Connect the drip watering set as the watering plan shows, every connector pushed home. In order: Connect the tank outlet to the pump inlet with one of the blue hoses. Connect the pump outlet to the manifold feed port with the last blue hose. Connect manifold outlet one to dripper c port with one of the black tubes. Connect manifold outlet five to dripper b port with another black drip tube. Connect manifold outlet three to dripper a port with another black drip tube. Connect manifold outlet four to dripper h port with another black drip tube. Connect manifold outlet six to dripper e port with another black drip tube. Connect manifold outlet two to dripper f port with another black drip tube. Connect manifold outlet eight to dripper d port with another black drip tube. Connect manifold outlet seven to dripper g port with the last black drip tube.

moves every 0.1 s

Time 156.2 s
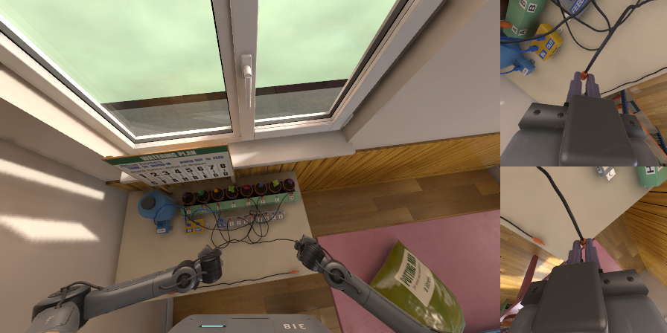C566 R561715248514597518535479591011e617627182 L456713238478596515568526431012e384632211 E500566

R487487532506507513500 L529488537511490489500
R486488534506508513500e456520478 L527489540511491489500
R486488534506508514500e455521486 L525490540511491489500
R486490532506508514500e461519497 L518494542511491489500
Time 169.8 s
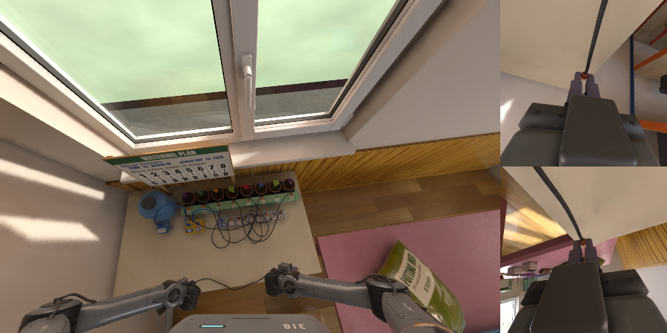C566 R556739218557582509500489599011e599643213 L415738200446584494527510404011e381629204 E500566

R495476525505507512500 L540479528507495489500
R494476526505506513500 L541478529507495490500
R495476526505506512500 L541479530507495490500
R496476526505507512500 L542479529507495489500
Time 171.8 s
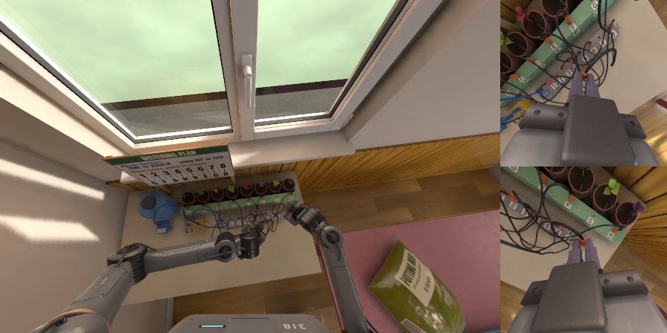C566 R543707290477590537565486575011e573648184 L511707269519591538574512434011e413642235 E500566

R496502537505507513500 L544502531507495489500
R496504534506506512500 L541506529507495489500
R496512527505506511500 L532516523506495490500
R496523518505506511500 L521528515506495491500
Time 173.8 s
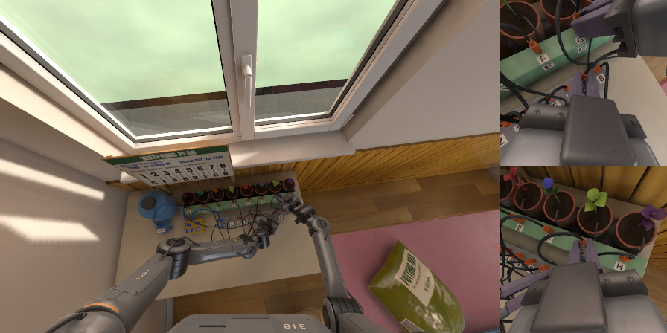C566 R540732307458573554579500561011e566651200 L533737285536573558585500447011e441645239 E500566

R500505499
hold
hold
R500509497498500499500
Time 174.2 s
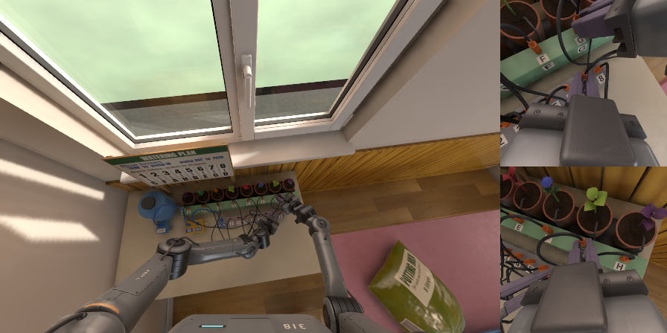C566 R540733308458573554579500561011e567651200 L533737285536573558585500447011e441645239 E500566

R500514495497500498500
R500517493496500498500
R501520491495500498500
R501523490494501497500
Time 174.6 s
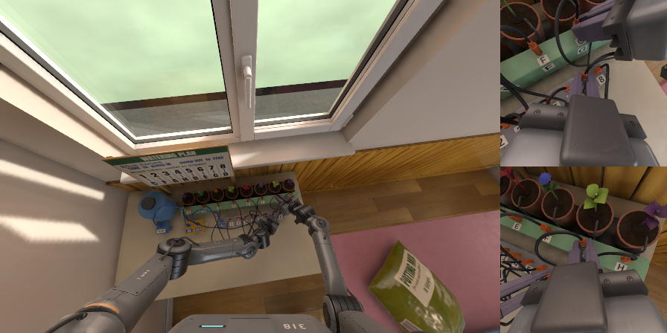C566 R540735307458573553579501561011e567651201 L533737285536573558585500447011e441645239 E500566

R501525488493501496500
hold
R501521489
R501514493496500498500
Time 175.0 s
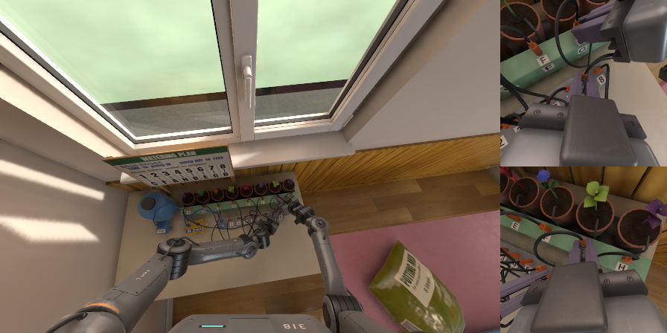C566 R540735307458573554579500561011e567651201 L533737285536573558585500447011e441645239 E500566

R501508496498500499500
R500503499499500499500
R500500500500500500500
R500499501
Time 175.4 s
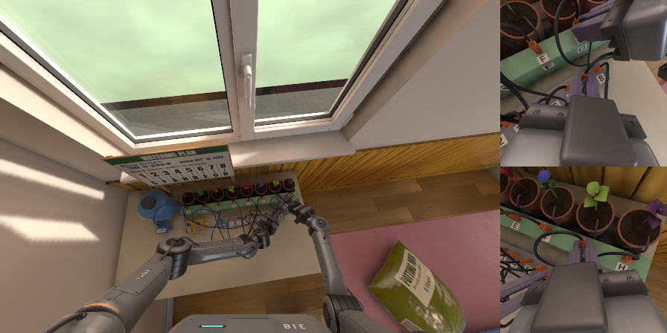C566 R540735308458573554579500561011e567651201 L533737285536573558585500447011e441645239 E500566

hold
hold
R500499501501500500510
hold
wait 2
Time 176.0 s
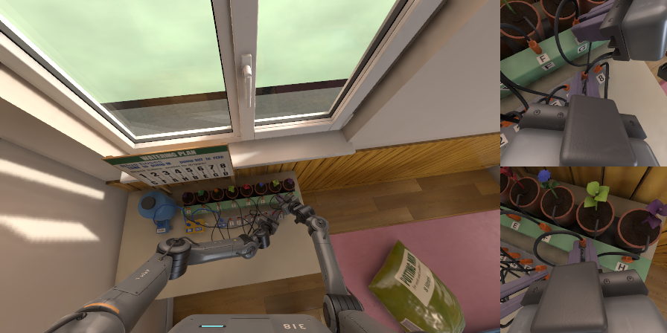C566 R540735308458573554579500562015e567651202 L532737285536573558585500447011e441645239 E500566

hold
hold
R501500499
R502496497e497500496
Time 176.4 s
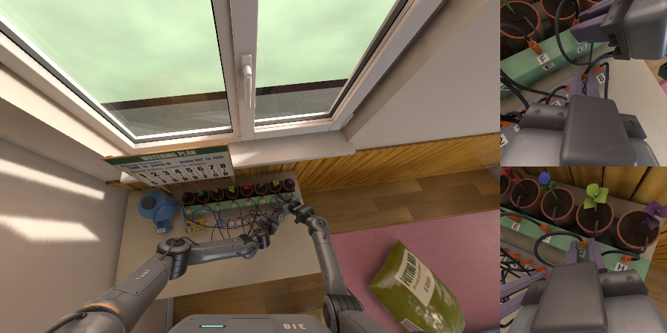C566 R540735308458573554579500561021e567651201 L532737285536573558585500447011e441645239 E500566

R504491495
R506483491
R510474489
R510467487
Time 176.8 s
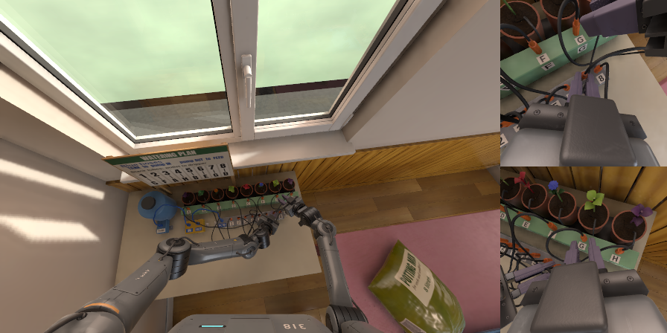C566 R543725304458573554579500561021e567651195 L533737285536573557585500447011e441645239 E500566

R511463485
R512468478
R515476471
R518485463e505489466
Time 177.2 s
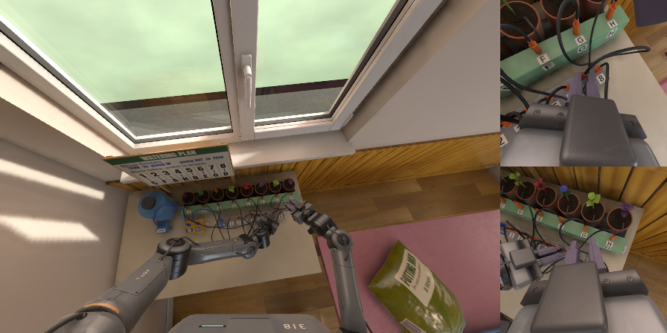C566 R548713295458573554579500561021e571648182 L532737285536573558585500447011e441645239 E500566

R520492458e505486464
R521496455e507484463
R522497455500500500540e507482464
R522497457500500500540e507481467
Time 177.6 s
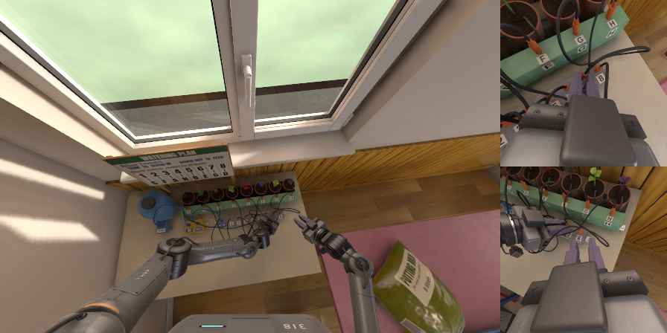C566 R558710275458573554579500561021e573641166 L533737285536573557585500447011e441645239 E500566

R520498461500500500540e506482472
R516500471500500500540
R510500482500500500540
R505500492500500500540
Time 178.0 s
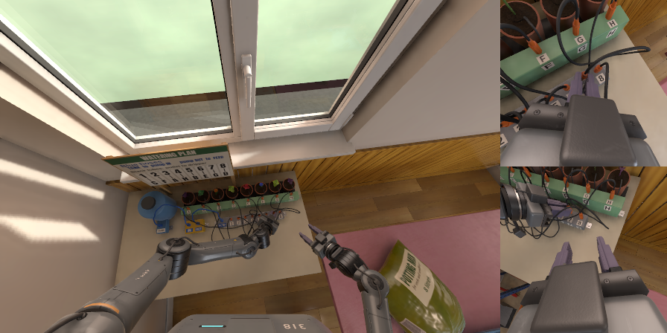C566 R565709261458573554579500561057e575634156 L533737285536573558585500447011e441645239 E500566

R501500498500500500540
R500501500500500500533 L500500500
hold
hold
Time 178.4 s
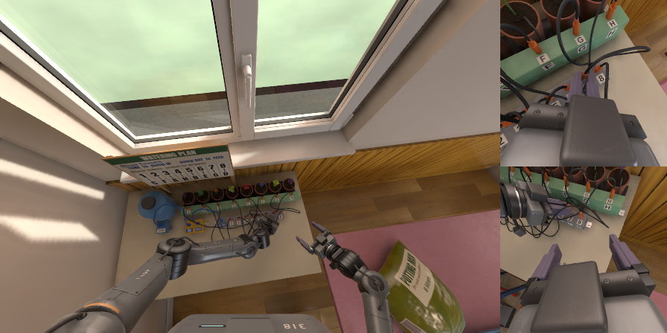C566 R565709261458573554579499561093e575634156 L532737285536573558585500447011e441645239 E500566

hold
L498502497
L497504494
L497505494
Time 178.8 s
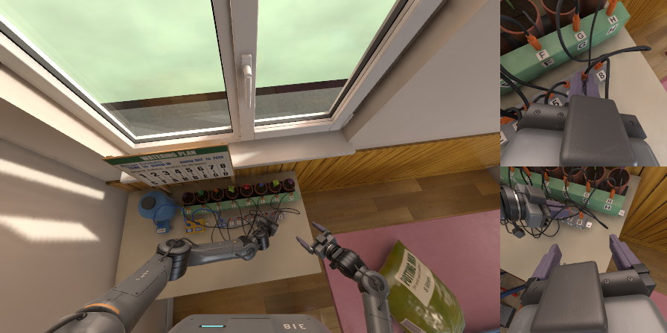C566 R565709261458573554579500561094e575634156 L532738283536573557585500447011e441645238 E500566

L498504496
L503502496
L507501495
L508500495
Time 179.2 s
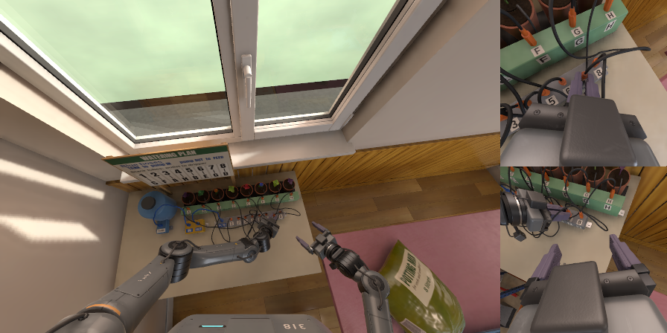C566 R565709261458573554579500561094e575634156 L533739282536573558585500447011e442646237 E500566

L507500495
hold
hold
L498497505
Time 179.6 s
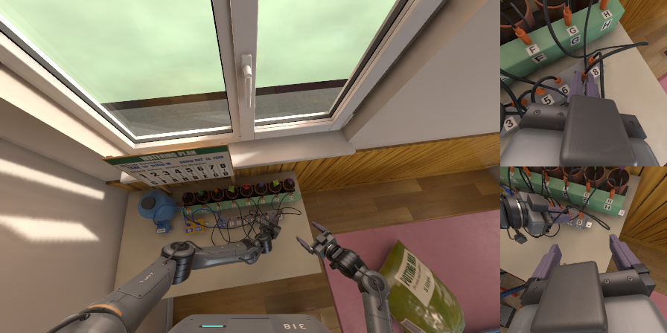C566 R565709261458573554579500561094e575634156 L535739280536573558585500447011e444646236 E500566

L495495510
L495496511
L496498509
L498498505
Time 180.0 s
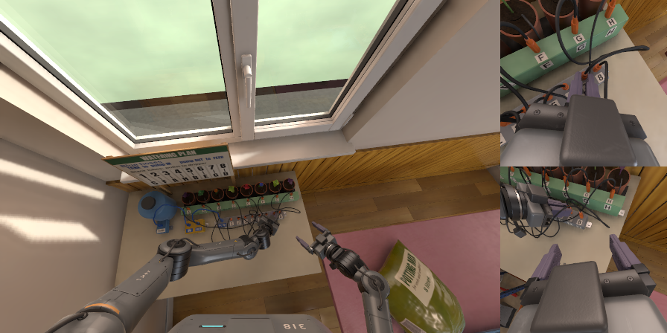C566 R565709261458573554579500561094e575634156 L533737285536573558585500447011e441645238 E500566

L499499502
hold
hold
L500503500500502500500
L500505500500504500500e499498505
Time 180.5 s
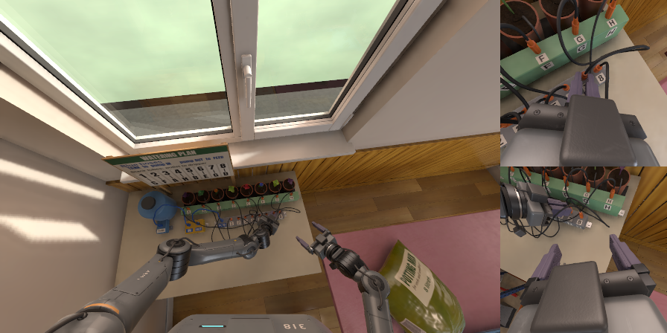C566 R565709261458573554579500561094e575634156 L533737285537573557584500446011e441645238 E500566

L500505500500504500500e500498505
L499505500
L499506499
L499506499
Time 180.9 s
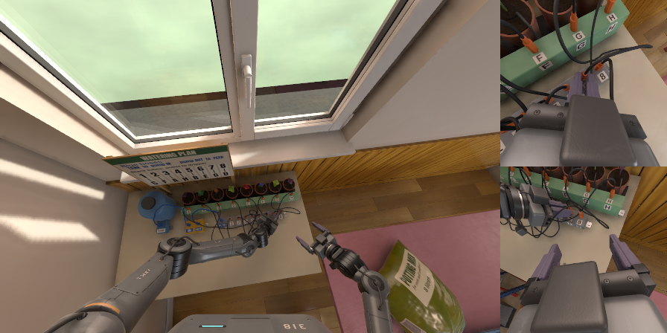C566 R565709261458573554579500561094e575634156 L532740285539573556582500443011e442645239 E500566

L500504499499500501500
hold
hold
hold
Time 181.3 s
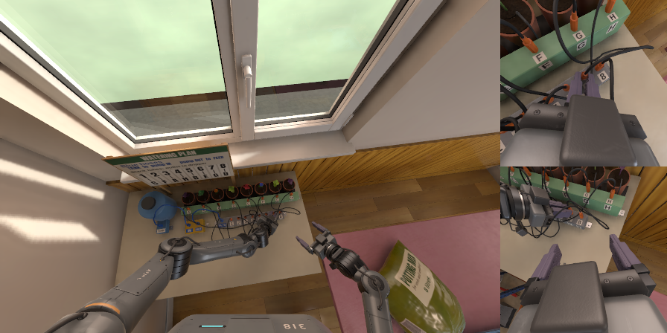C566 R565710261458573554579500561094e575634156 L532740285538573556582501443011e442645239 E500566

L498509498499500501500
L496514497498501502500
L494518496497501503500
L492521494496501504500
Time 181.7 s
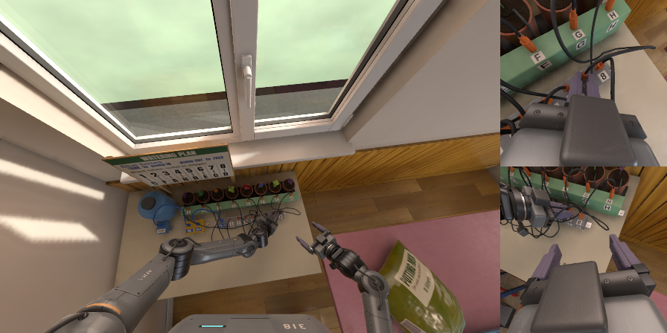C566 R565710261458573554579499561094e575634156 L533741285539573556582500443011e443645238 E500566

L490524493495501506500
L489526492
L489522493495500506500
L490521493
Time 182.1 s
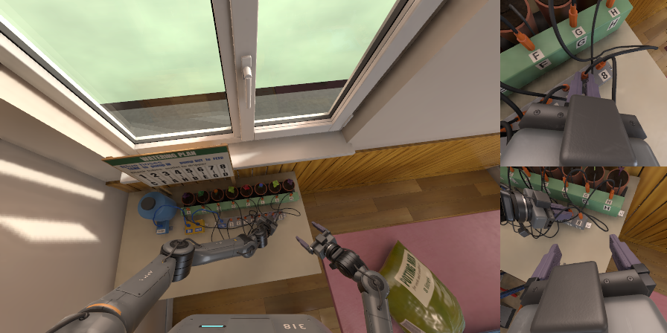C566 R565710262458573555579499561094e575634156 L532743285539574556582500443011e444645237 E500566

L493514495497500504500
L497507497499500502500
L499503499499499501500
L501500500500499500500
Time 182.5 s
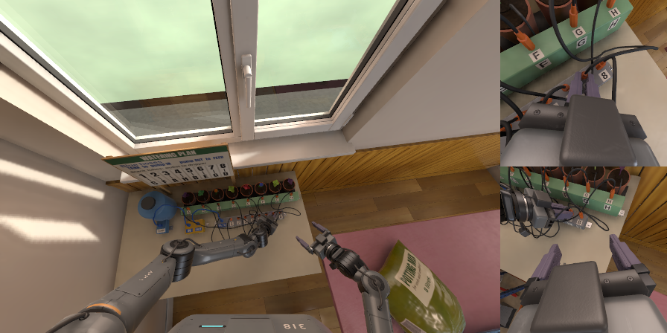C566 R565709261458573554579500561094e575634156 L533742285539573556582500443011e444645238 E500566

L501499500
hold
hold
R500500500 L501499500500500499510
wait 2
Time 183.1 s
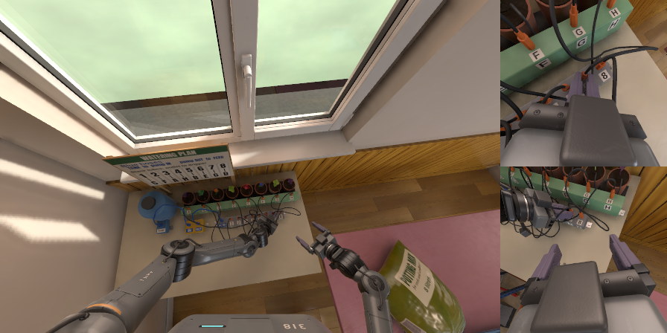C566 R565709261458573554579500561094e575634156 L533742285539573556582500443011e444645237 E500566

hold
hold
L499500500
L497498499
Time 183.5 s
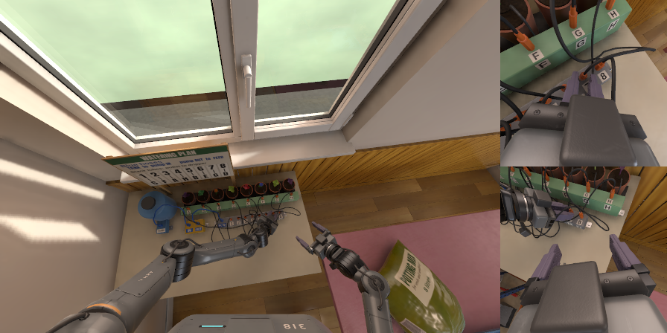C566 R565709261458573554579500561094e575634156 L533742285539573556582500443021e444645237 E500566

L497494497e492498505
L496487494
L493478491
L492470488
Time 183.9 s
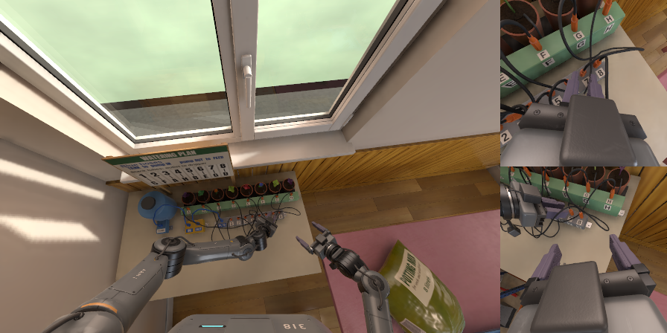C566 R565709261458573554579499561094e575634156 L531736282539573556582500443021e437645239 E500566

L493462490
L494458490e475493510
L494458487e478492510
L494465479e484495505
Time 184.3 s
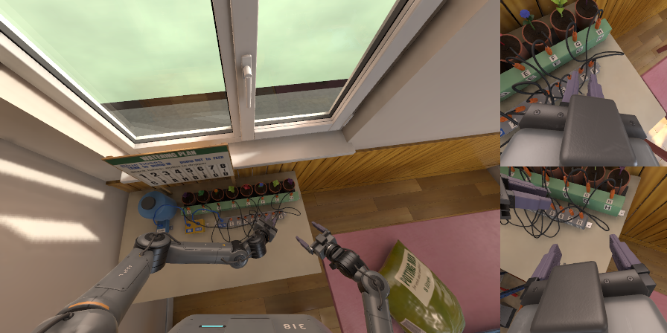C566 R565709261458573554579500561094e575634156 L527716276539573556582499443021e425642243 E500566

L493475468e490498501
L490485461500500500540e495500498
L488492459501500500540e499502496
L489497464501500500540e502503494
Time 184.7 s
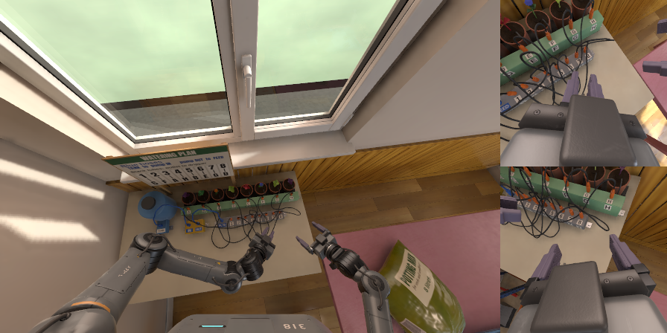C566 R565709261458573554579500561094e575634156 L523710261539573556582500443021e422641242 E500566

L492499475500500500540e503503494
L495500486500500501540
L498501494500500500540
L500501499500500500532
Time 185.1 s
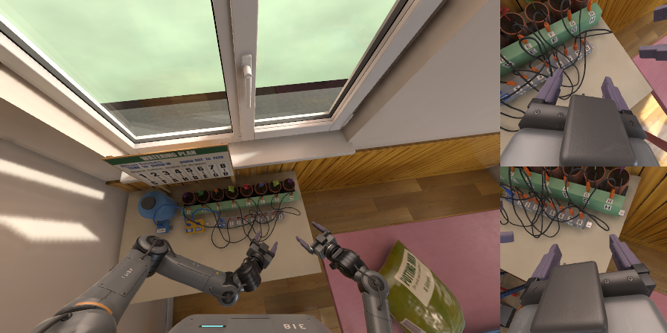C566 R565709261458573554579500561094e575634156 L521710253539573556582500443083e422642241 E500566

hold
hold
hold
hold
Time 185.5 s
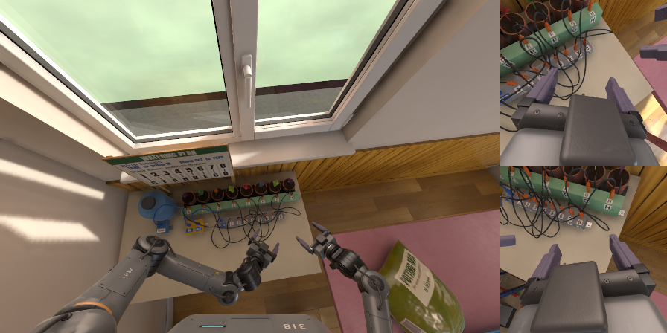C566 R565709261458573554579500561094e575634156 L521710254539573556582500443094e422642241 E500566

hold
hold
hold
hold
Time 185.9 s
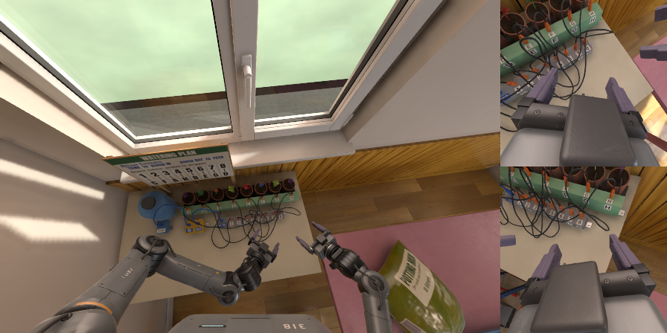C566 R565709261458573554579500561094e575634156 L521710254539573556582500443094e422642241 E500566

done
